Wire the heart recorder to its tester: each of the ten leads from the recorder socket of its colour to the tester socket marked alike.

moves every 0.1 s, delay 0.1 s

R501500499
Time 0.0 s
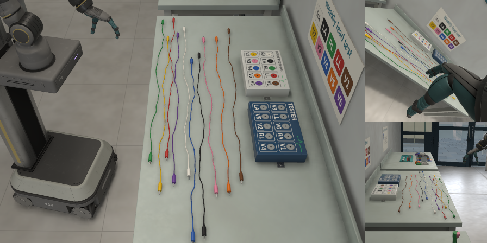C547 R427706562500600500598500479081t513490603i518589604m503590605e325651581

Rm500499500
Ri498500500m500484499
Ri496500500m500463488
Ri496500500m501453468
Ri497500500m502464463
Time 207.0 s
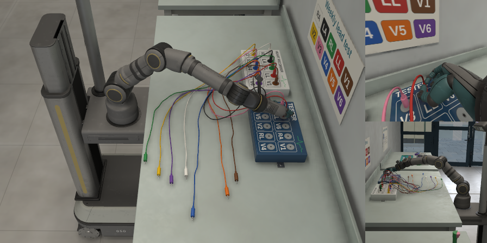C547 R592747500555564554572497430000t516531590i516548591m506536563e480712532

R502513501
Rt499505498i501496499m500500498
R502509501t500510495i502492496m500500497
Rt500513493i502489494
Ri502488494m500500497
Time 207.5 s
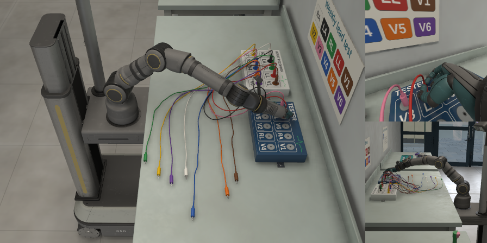C547 R592749500554564554572498430000t517531590i517547590m506536561e480712532

Rt499514492i501487493m500500497
hold
R501506501t500508497i501493497m500500499
R500501500t501500500i501500500m500500502
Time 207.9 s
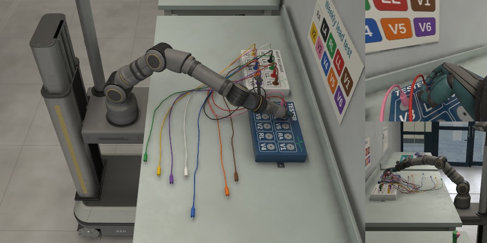C547 R592748500555564554572497430000t517531590i516548590m506536558e480712532

R500499500t500499500i500501500
Rt500498500i500502500
R500498500t500497500i500503500
Rt500496500i500503500
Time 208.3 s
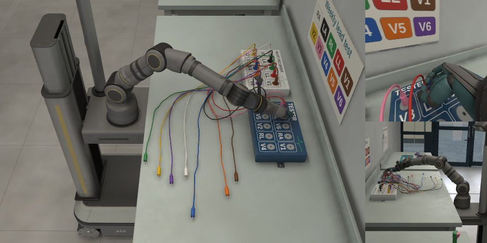C547 R592748500554565554572498430001t517529590i516549590m506536560e480712532

R496495496t499495500i499505501m500500501
R491488490m500500502
R483479482499499500500t498497501i499504501
R476472474497498501500m500500502
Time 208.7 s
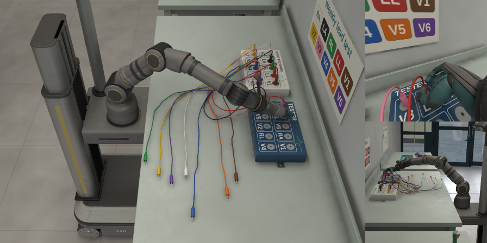C547 R590746499554565554572498430007t516525590i515554591m506536561e478711531

R470472468492496503500
R466477463485494506500
R465485460478491509500
R466492461474490510500
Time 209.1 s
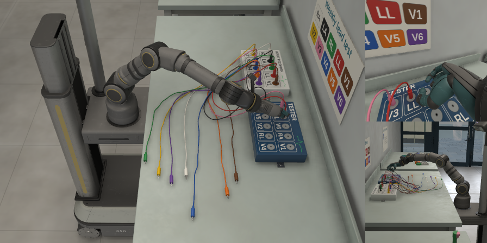C547 R581738489549572550575494434009t515524591i515555591m506536562e475709528

R468497462472489511500
R469500464471488512500
R469500464471488512500
R470501464471488512500
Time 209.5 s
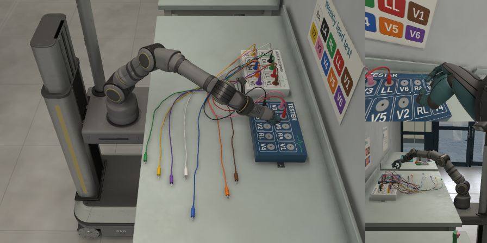C547 R570738476535589529584485447009t515524591i515555591m506536562e473709526

R469501464472488511500
R470501465472488511500
R469501465471488512500
R470502466471488512500
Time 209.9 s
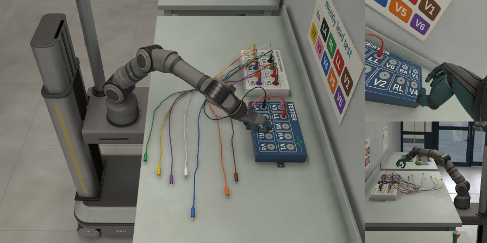C547 R559738462519598500593482467009t515524591i515555591m506536562e471708524

R469502465471489512500
R469503465472489511500
R469503465471489511500
R469503465471488512500
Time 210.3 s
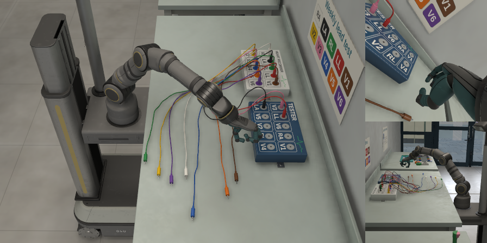C547 R548739449509595470598485485009t515524591i515555591m506536562e468706524

R469506464471488512500
R469510463472488512500
R473520464475490510500
R479531468481493508500
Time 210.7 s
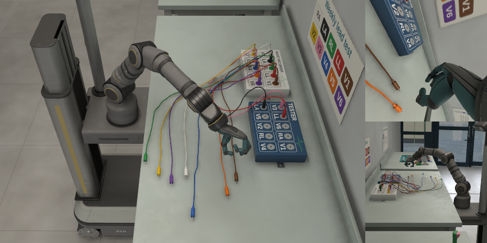C547 R538742436504582443600496501009t515524591i515555591m506536562e464704524

R487537474488496505500
R494535482
R498527489
R500518494
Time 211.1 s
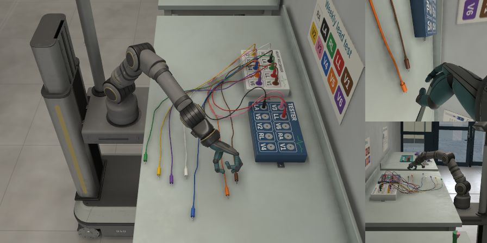C547 R535751429503576435600500505009t515524591i515555591m506536562e464705521

hold
R501505499
hold
hold
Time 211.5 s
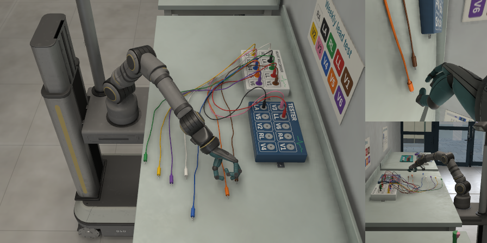C547 R535755428503575434600500505009t515524591i515555591m506536562e465706520

hold
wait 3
R500508496500499500500t500501500i500499500
R501517493t500505498i500496499m500500499
R501524491t500502499i500499500m500501500
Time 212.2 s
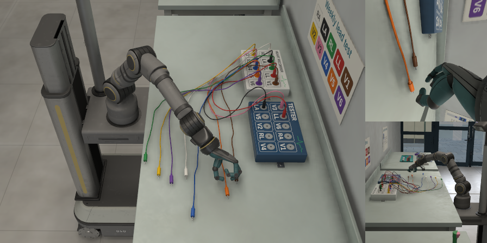C547 R535757427503575434600500505007t515525590i515554591m506536562e465706518

R501524492t500504499i500497499m500500499
R500521494t500499501i500501501m500500501
R500518496t500500501i500498501
R500512498t500502501i501496501
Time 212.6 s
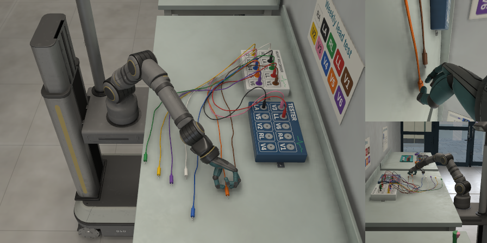C547 R535765425504576435600500505005t515527590i515552592m506536563e465708515

R501507499t500503500
Rt500504500i501495500
Rt500501499i500498499m500500499
Rt500504497i500495497m500500498
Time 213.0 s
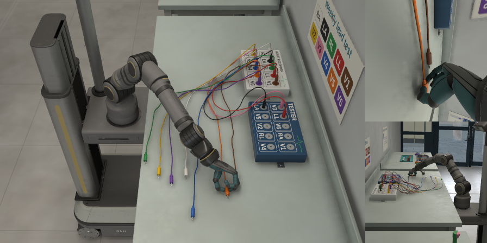C547 R535765425504575434600500505002t515528591i516550592m506536563e465709515

Rt501507495i501492495m500500497
Rt501508496m500500497
Rt501509496i501491496m500500497
Ri502491496m500500497
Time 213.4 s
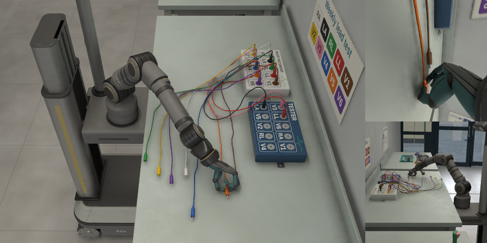C547 R535766425504575434600500505002t515529590i515549591m506536559e466709515

hold
R500495500m500500497
R500484500
R502471504502500499500
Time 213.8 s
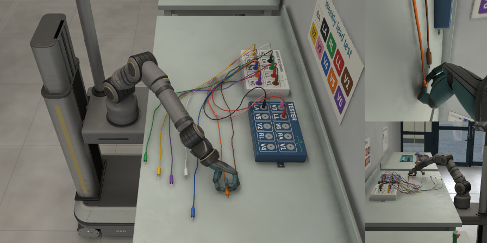C547 R535765425504576435600500506001t515529590i516549592m506536556e466709515

R505460510506502498500t501505498i500494497m500500498
R511460522514504496500t501503499i500496498
R516466533522507494500m500501498
R520475543528509492500
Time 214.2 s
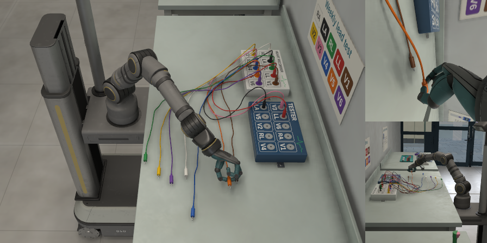C547 R538753430504583444600496502002t515528590i516549592m506537554e466707518

R522480547531511491500
R523483549532511491500
R523484550533511491500t500504498
R523484550533511491500t501505498i501495497e505499509
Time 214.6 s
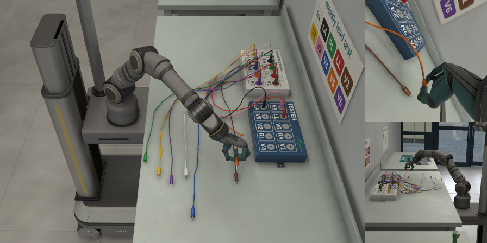C547 R545747447508596474598488487002t515528590i516549592m506537553e467706521

R523485549533511491500t501506497i501494496
R523485549533511490500t501507497i501493496
R523486548533510490500t501506497i500494497
R523487548533510490500t501507497i501493497
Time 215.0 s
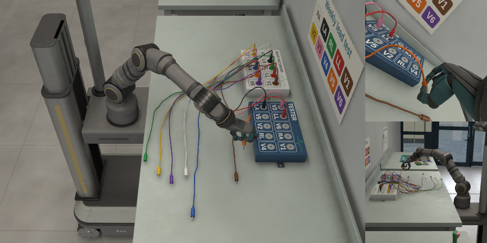C547 R553742464518598509594486470002t515528590i516549591m506537553e468706524

R523487549533510491500t501508496i501492496
R524488548533510491500t501509496
R524491548533510491500t501510496i501491495
R525498544531510491500t501509496
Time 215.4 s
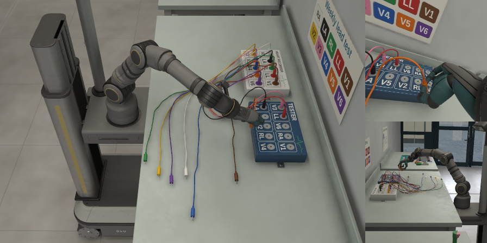C547 R560738481530586541589490455002t515528590i515549592m506537553e467704526

R526507539529509491500
R524514529524508493500t500507497i501494497
R521519520518506495500t500504498i501496498
R516518512512504497500
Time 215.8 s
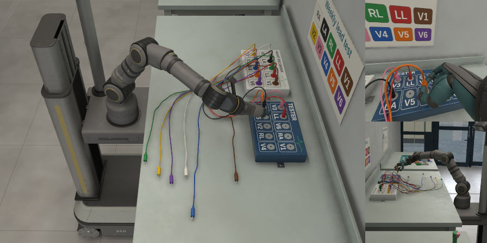C547 R569741492541569560584498446002t515528590i515549592m506537553e468704528

R511514506507502498500
R506508503504501498500
R503504501
hold
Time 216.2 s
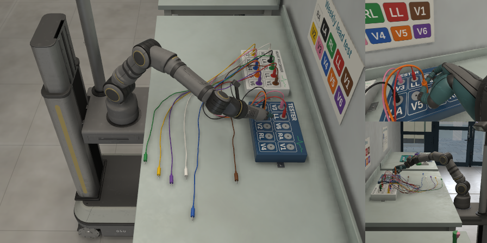C547 R571744494543564564583500444002t515528590i516549592m506537553e469705527

hold
hold
R500500500
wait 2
R505501508501500499500
R509502515
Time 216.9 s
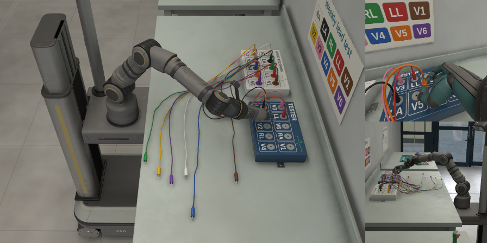C547 R572745495544563564583499444002t515528590i516549592m506537553e469705527

R512504519501500498500
R511504517501500498500
R507505511
R504506506
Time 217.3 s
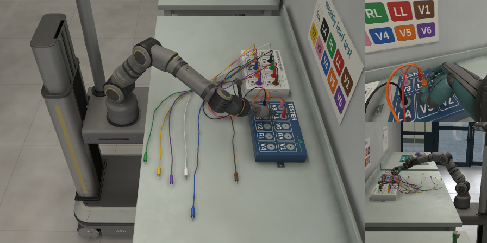C547 R575746500545562565583498444002t515528590i516549592m506537553e470705529

R501506502
R501506501
R500505500
R500506500
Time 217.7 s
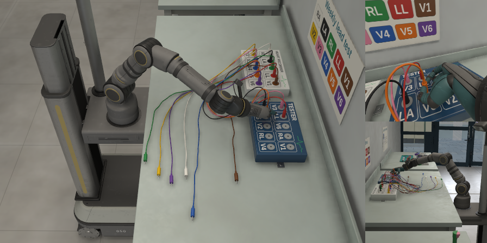C547 R575748501545561565583498444002t515528590i516549592m506537553e470705529

R500505499
R500505499
hold
Rt501505498
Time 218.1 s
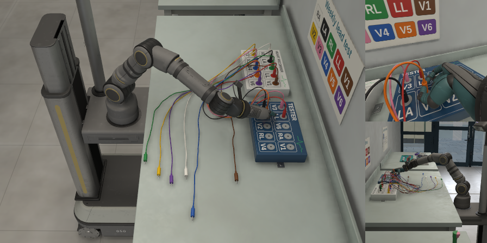C547 R575749500545561565583498444002t515528590i516549592m506537553e470705528

Rt501506498i501494497
Ri501493497
Rt500508497i501492496
Rt500509496
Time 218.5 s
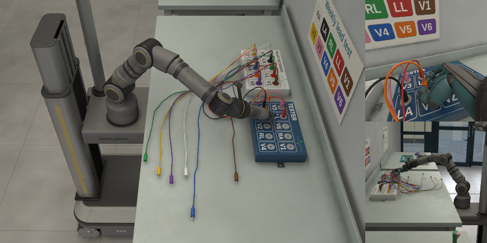C547 R575749500545561565583498444002t516528590i515549592m506537553e470705528

Rt500510496i501491495
Ri502491495
R500502501t501515492i503486491
R500504501t502521486i504481486
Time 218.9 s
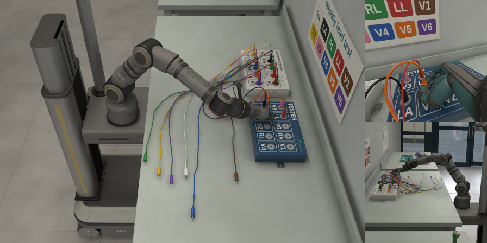C547 R575749500545561565583498444002t516529590i516549592m506537553e470705528

R500506501t502522486i504480485
R501508500
R501508500
R501506500
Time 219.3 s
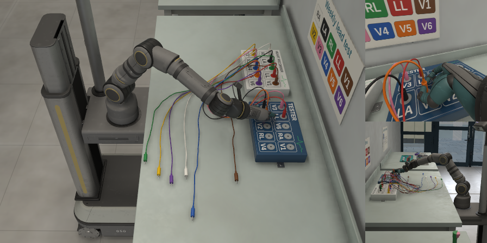C547 R575750500545561565583498444002t516529591i516549592m506537553e470705528

R500504500t501512494i502488494
R500502501t499500500i500499500
R501499501t499499500i500501500
R501497501t499498500i500502500
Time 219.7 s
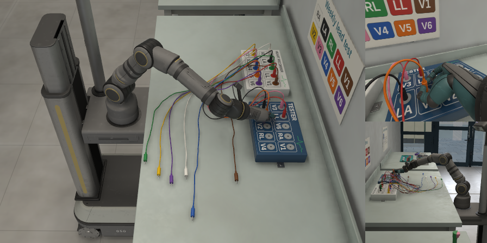C547 R575751501545562565583498444003t516528591i515550592m506537553e470705528

R501492500t499497500i500502500
R500486499t500498500i500502500
R500485499t499502500i500499500m500499509
hold
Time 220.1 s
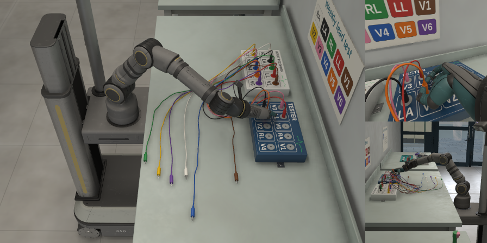C547 R575747500545562565583498444005t516526591i515552592m506537555e470705529

hold
hold
hold
R501502500t500502500i500497500
R501503500t500502499i500497499
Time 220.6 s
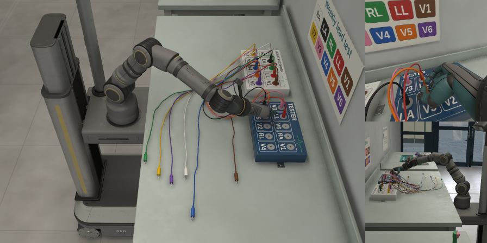C547 R575746500545561565583498444001t515529591i515550592m506536562e470705529

R501505500t501510495i502490494m500500498
R500506500t500500499i501498499m500500501
R501508500t500505497i501494497m500500499
R501510501t500511495i502489494m500500497
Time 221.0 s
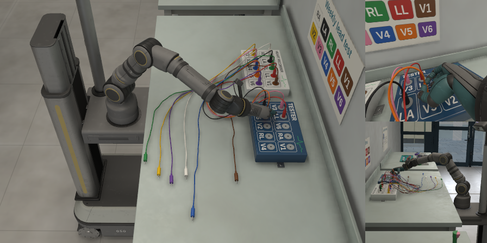C547 R576747501546561565583498444000t516530589i516547590m506536561e470705529

R501512501t501514492i503487492m500500497
R501513501m500500497
R501513501t500514492m500500497
Ri502488494
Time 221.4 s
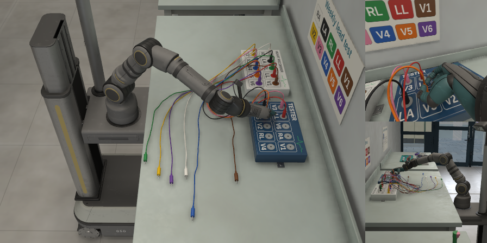C547 R576749501546561564583498444000t517530590i516546589m506536558e470705528

R501509501
Rt499515492m500500497
hold
hold
R501503501t498512493i501489495
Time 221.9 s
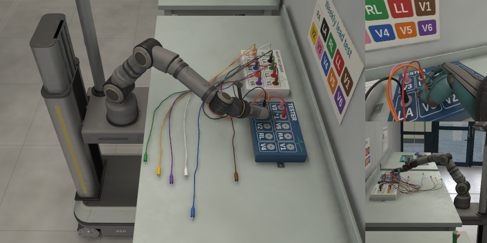C547 R576749501546561564583497444000t518531590i517546589m506537554e470705528

R500500500t497505497i500496499m500500503
R500499500t497496501i499506502m500500505
R500499500t496493501i498509502m500500505
Rt496491501i498510502m499500505
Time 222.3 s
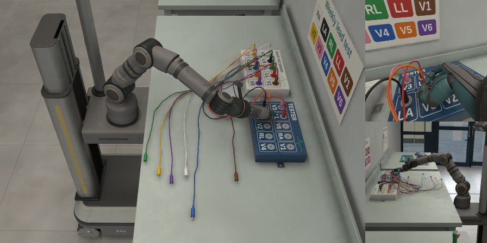C547 R576748501545561565583498444000t517530590i516548590m506536557e470705528

R500498498t497492501m499500504
R495491492t499497500i499502500
R488482483t501500500
R479473473497499501500t501502500i500499500
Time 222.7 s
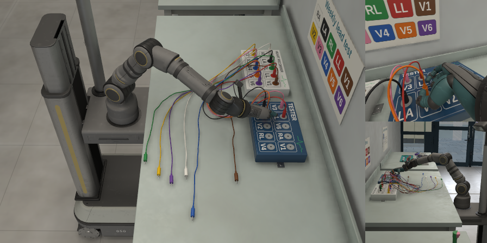C547 R575747499545562565583498444012t514522591i514556591m505536562e469705528

R470470467494498502500
R460475463485496505500t500501500
R451482463478494507500
R446490464471492509500
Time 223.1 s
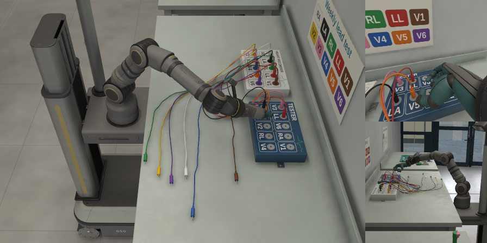C547 R565739489542568560584496446010t514524591i514556591m505536562e465703527

R444495467469490510500
R444498469468490511500
R444500469467490511500
R445501470467490511500
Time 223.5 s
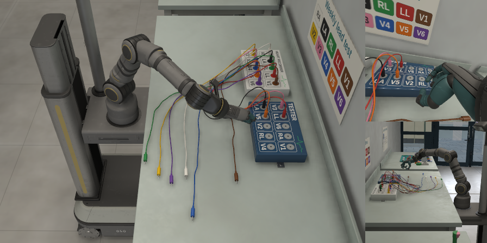C547 R547738477529589536590488458010t514524591i514556591m505536562e457699529

R445501470467490511500
R445501471467491511500
R445502471467491511500
R445502471467491511500
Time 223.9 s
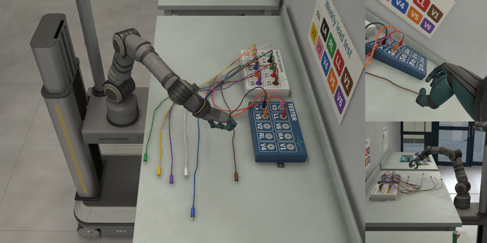C547 R526739465515599499596485474010t514524591i514556591m505536562e449695533

R445503471467490511500
R444503470467490511500
R444504471468490511500
R445507470468491511500
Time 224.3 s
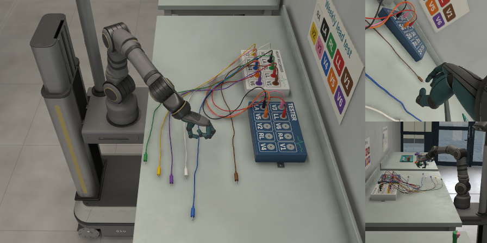C547 R508740454506593464599490490010t514524591i514556591m505536562e439693538

R447512469469492511500
R457524470474493509500
R468535472481495507500
R481538477489497504500
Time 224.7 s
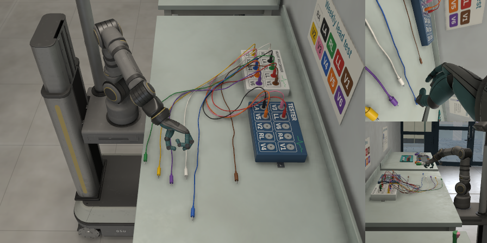C547 R493745444502578438600498500010t514524591i514556591m505536562e434693540

R491534484
R497524490
R500515494
R501508497
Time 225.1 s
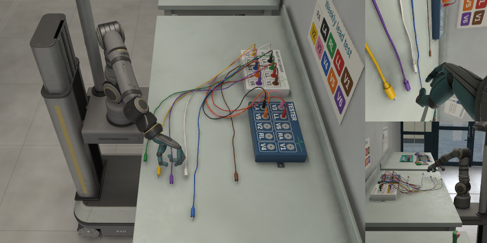C547 R490754439501576435600499501010t514524591i514556591m505536562e438693537

R501504499
hold
hold
hold
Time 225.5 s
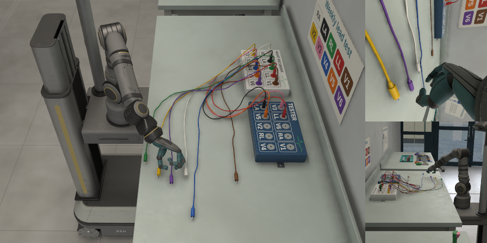C547 R490755439501576435600500501010t514524591i514556591m505536562e439694537

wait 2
R501508498500499500500i500499500
R501517495499498501500t500503499i500496499m500500499
R501523494t500500499i500499500m500500501
R501523494499498501500t500504498i500496498m500500499
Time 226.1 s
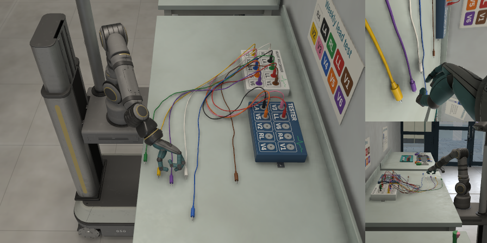C547 R491759438502575434600500503007t515525590i515554591m505536561e441694535

R500520495t500500501i500500501m500500501
R500517496500499500500t500501500i500498500
R500512498t500500501i500499501
R501507499t500503500i500495500
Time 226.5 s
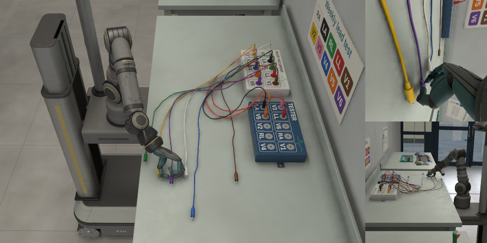C547 R491765436502575434600500504005t514526590i515552592m505536562e445695532

R501503500
Rt500503500i500495500
Rt500499500i500499500
Rt501502498i501496498m500501499
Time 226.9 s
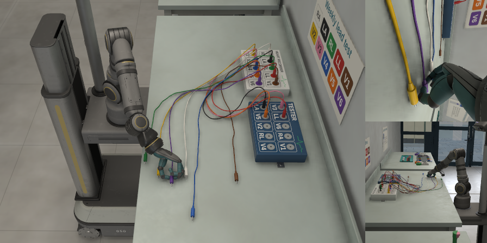C547 R491765437503575434600500504003t514528591i515550592m505536562e445695532

Rt501506497i501493496m500500498
Rt501508496i502491495m500500497
hold
Rt501508496m500500497
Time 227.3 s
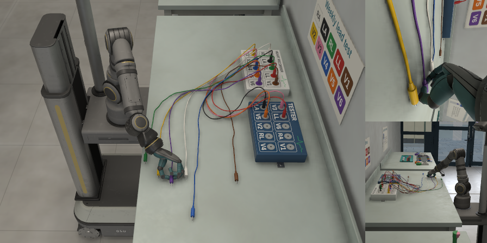C547 R491766436503575434600500504002t515528590i516549591m505536559e445695532

R500495500t501508497
R500484500m500500497
R504472502502500499500
R511463505505502498500t500505498i500494498m500500497
